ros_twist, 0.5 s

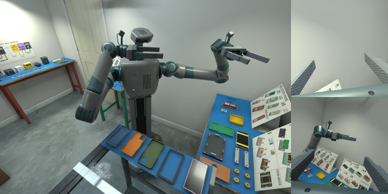R 371 71 481, 12 99 -7, 99 -12 4, 128. L 522 529 452, 98 17 -5, 17 -98 9, 128. Base. Camera 1091 -116 688, -83 12 -55, 16 99 -2

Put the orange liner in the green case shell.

right_twist: {linear: {x: 0.001, y: 0.000, z: 0.000}, angular: {x: 0.00, y: 0.00, z: 0.00}}
right_gripper: {position: 0.128}
left_twist: {linear: {x: 0.156, y: -0.116, z: -0.074}, angular: {x: 1.12, y: -0.51, z: -0.30}}
left_gripper: {position: 0.094}
cmd_vel: {linear: {x: 0.000, y: 0.000}, angular: {z: 0.000}}
